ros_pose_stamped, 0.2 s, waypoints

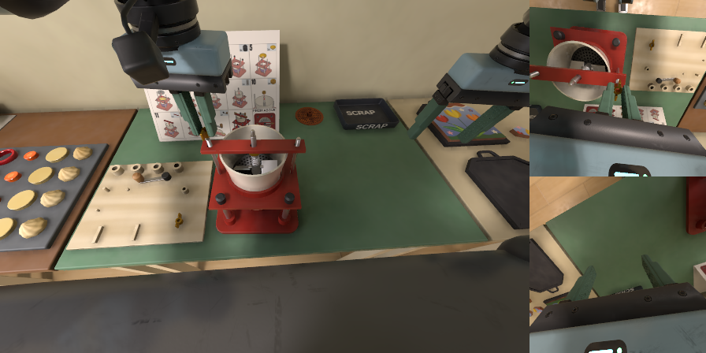R 420 -347 224, 0 -1 -100, 18 98 -1, 81. L 426 79 257, -1 0 -100, 18 98 0, 15. Base. Head -4 56. Camera 194 -5 451, 55 -4 -83, -7 -100 0
right_pose: {position: {x: 0.4200, y: -0.3465, z: 0.2235}, orientation: {x: -0.090, y: -0.996, z: 0.004, w: 0.001}}
right_gripper: {position: 0.0813}
left_pose: {position: {x: 0.4255, y: 0.0794, z: 0.2574}, orientation: {x: -0.091, y: -0.996, z: 0.002, w: 0.003}}
left_gripper: {position: 0.0147}
base: {forward: 0.0000, left: 0.0000, turn_left: 0.000}
head: {pan: -0.065, tilt: 0.984}

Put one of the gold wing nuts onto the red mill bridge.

right_pose: {position: {x: 0.4202, y: -0.3466, z: 0.2234}, orientation: {x: -0.090, y: -0.996, z: 0.004, w: 0.001}}
left_pose: {position: {x: 0.4216, y: 0.0803, z: 0.2570}, orientation: {x: -0.090, y: -0.996, z: 0.002, w: 0.004}}
left_gripper: {position: 0.0000}
head: {pan: -0.065, tilt: 0.982}
